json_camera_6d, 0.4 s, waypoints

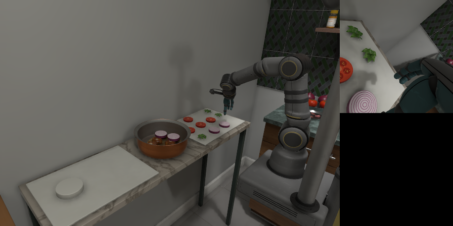R 311 -14 1282, -1 91 41, 49 -35 80, 69, tips 13 -1 105, 18 80 106, 3 80 105. Base. Camera 586, 2 -92 -40
{"arm": {"position": [0.311, -0.014, 1.282], "rotation": [-0.872, -0.213, 0.441, 0.490, -0.351, 0.798], "gripper": 0.069, "thumb": [0.013, -0.001, 0.105], "index": [0.018, 0.080, 0.106], "middle": [0.003, 0.080, 0.105]}, "base": [0.000, 0.000, 0.000]}

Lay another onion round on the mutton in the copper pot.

{"arm": {"position": [0.302, 0.058, 1.310], "rotation": [-0.871, -0.212, 0.442, 0.490, -0.351, 0.798], "gripper": 0.069, "thumb": [0.013, -0.001, 0.105], "index": [0.018, 0.080, 0.105], "middle": [0.003, 0.081, 0.105]}, "base": [0.000, 0.000, 0.000]}
